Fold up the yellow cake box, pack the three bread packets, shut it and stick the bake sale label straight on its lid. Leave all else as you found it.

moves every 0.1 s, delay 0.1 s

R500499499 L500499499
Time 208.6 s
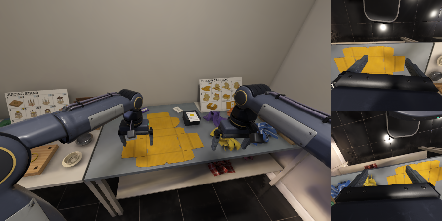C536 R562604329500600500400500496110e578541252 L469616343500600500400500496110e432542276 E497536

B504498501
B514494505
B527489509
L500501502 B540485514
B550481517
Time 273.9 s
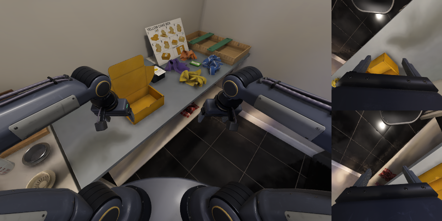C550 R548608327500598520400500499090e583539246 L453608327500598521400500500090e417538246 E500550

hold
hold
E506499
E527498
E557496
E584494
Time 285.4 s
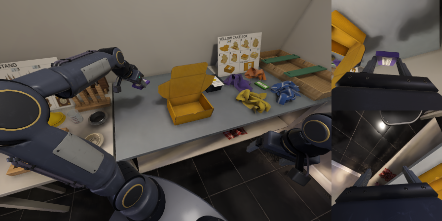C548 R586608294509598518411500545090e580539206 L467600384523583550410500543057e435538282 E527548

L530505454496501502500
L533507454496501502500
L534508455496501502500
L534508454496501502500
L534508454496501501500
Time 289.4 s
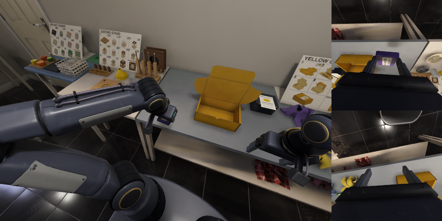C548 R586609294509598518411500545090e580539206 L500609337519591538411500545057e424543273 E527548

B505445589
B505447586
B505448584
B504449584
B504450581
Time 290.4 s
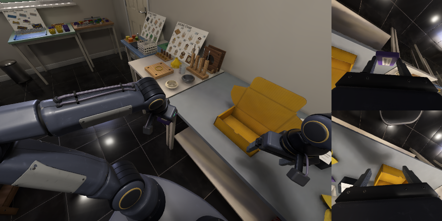C548 R586609294509598518411500545090e580539206 L500609337519591538411500545057e424543272 E527548

B502466557
B502469550
B502473543
B501477538
B501482530
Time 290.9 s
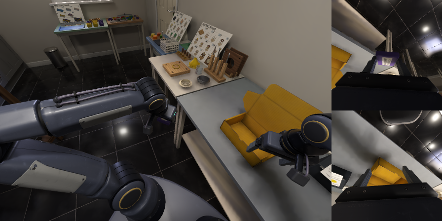C548 R586609294509598518411500545090e580539206 L500609337519591538411500545057e425543272 E527548

B500486523
B500490516
B500494508
hold
hold
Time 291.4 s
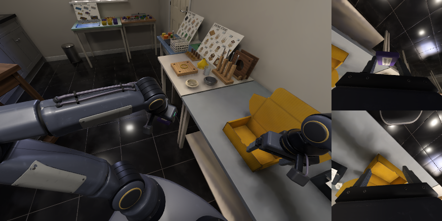C548 R586609294509598518411500545090e580539206 L500609337519591538411500545057e424543272 E527548

hold
hold
hold
E494500
E475500
E444500
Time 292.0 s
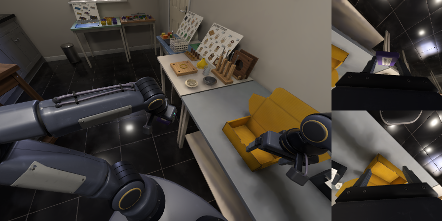C548 R585609295509598518410500544090e581539207 L499609337519591538410500544057e424543272 E527548

E410500
E380500
E360500
E351500
E357500
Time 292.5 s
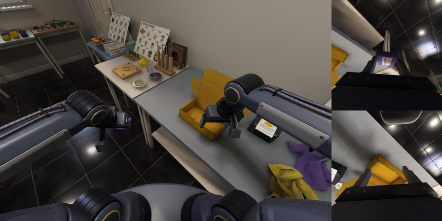C548 R534609332497598520401500485090e580539257 L439609317494591542401500485057e415543221 E492548

E375500
E404500
E440500
hold
hold
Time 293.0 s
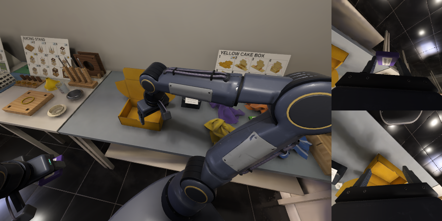C548 R484609336488598516419500441090e559539291 L406609280475591534419500441057e429543183 E464548

hold
hold
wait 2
R519496513500502500500
R537493527501504500500
R546491533501504501500
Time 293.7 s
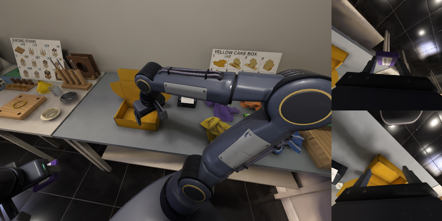C548 R484608338488598516420500440090e559540292 L405609278475591534420500440057e430543181 E463548

R547491533501504500500
R546491533501505500500
R546491534501505500500
R545491533501504500500
R546491534501504500500
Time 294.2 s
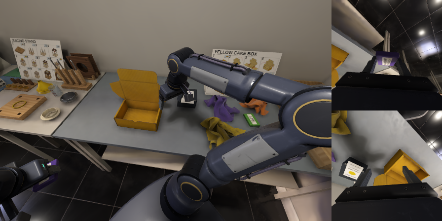C548 R507604355488598518415500447090e565541285 L405609278475591534420500440057e430543181 E463548

R545491534501505500500
R544491533501505500500
R543492534501505500500
R540494535501505500500
R531498538501504499500
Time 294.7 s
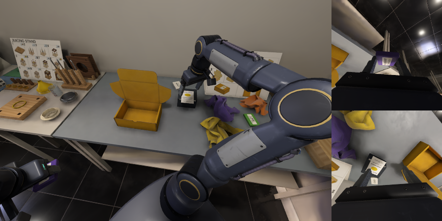C548 R531599373489597520411499454090e560539287 L405609278474591534420500440057e430543181 E463548

R520502541501504499500
R509507547501504500500
R500511550501504500500
R493514551501504500500
R490516552501504500500
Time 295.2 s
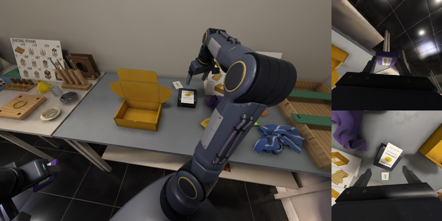C548 R540601396490597521408500460090e542538305 L405609278474591534420500440057e430543181 E463548

R489516552502504500500
R488516552502504500500
R488516552501504501500
R488517552501504501500
R489522548501504501500
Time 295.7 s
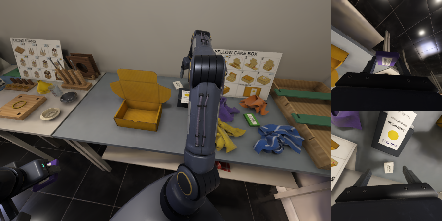C548 R535610424492597523406500466090e528551333 L405609278474591534420500440057e430543181 E463548

R490527542502503501500
R492537530
R494543519501501500500
R496530509
hold
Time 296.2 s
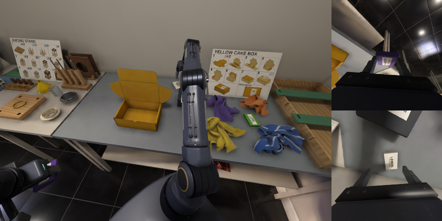C549 R530627443492597524405500470090e526572350 L405609277474591534420500440057e430543181 E463548

hold
R500498499
R499501500
R494511503
R488522507e491516509
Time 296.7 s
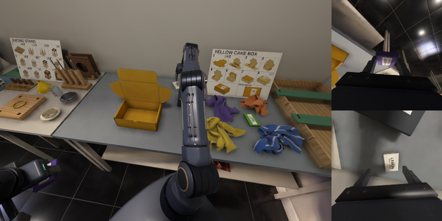C549 R530630444492597525404500471090e525573351 L405609277474591534420500440057e430543181 E463548

R485528509500499500500e490521511
R485529510e492522511
R490529509
R495528507
R499518504
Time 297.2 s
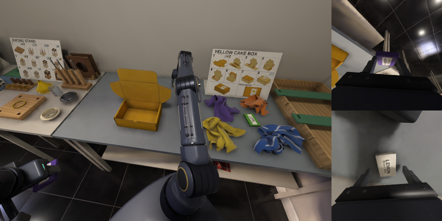C549 R524644448492597524405500470090e522583356 L405609277474591534420500440057e430543181 E463548

hold
hold
R500498498500500500497
hold
R500499499
hold
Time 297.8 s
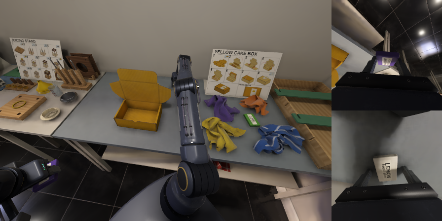C549 R523649450492597525405500470090e522586357 L405609277474591534420500440057e430543181 E463548

R500499499500500500497
hold
R500499499500500500497
hold
R500499499500500500497
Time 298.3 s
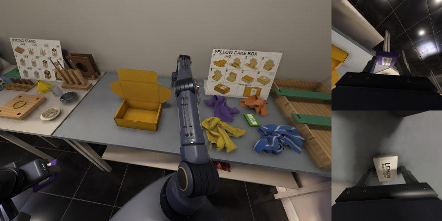C549 R523649450492597524405500470081e522586357 L405609277474591534420500440057e430543181 E463548

hold
R500499499500500500497
hold
R500498499501500500497
hold
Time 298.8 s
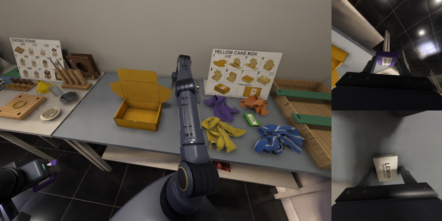C549 R523649450492597524405500470075e522586358 L405609277474591534420500440057e430543181 E463548

R500498498500500500497
hold
R500500499500500500497
hold
R500499499500500500497
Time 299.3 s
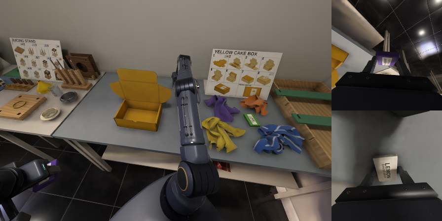C549 R523649450492597525405500470066e522586357 L405609277474591534420500440057e430543181 E463548

hold
R500499499500500500497
hold
R500499499500500500497
hold
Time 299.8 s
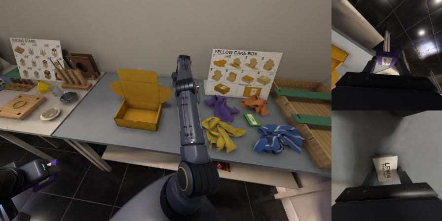C549 R523649450492597524405500470060e522586357 L405609277474591534420500440057e430543181 E463548

R500498499500500500497
hold
R500496498
R501484496501500500497
R502470493
R502463492
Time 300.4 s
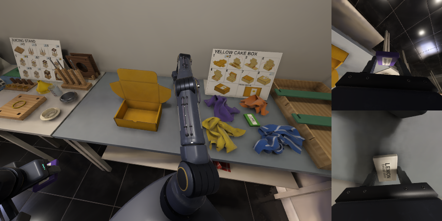C549 R523645449492597525405500470057e522584357 L405609277474591534420500440057e430543181 E463548

R502461492
R502456491
R503449489
R504450485
R506454479
